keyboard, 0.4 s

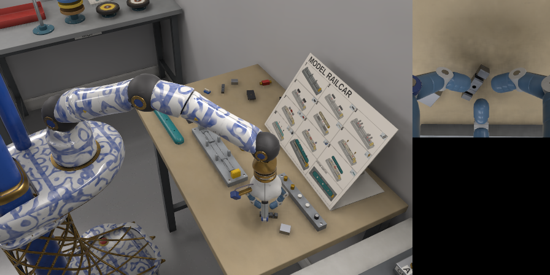R 140 931 708, 7 100 -2, 15 0 99, 26, tips 0 -21 133, 18 10 132, -18 10 132. Base. Camera 950, -2 67 74, 100 3 0

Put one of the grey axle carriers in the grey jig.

> d1 f5 s1
